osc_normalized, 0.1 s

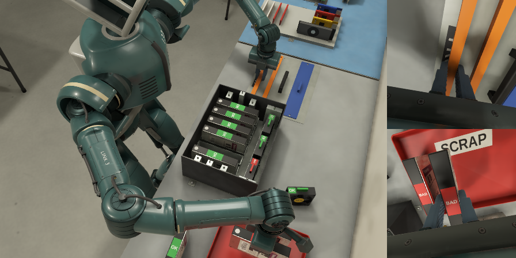R 555 -310 152, 0 0 -100, -1 -100 0, 26. L 372 376 16, 1 1 -100, 100 -2 1, 15. Base. Camera 514 -627 1017, -23 54 -81, 92 39 -1

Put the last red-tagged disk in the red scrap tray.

[-0.001, -0.001, -0.093, 0.000, 0.000, 0.000, 1.00, 0.000, 0.000, 0.000, 0.000, 0.000, 0.000, 1.00, 0.000, 0.000, 0.000]
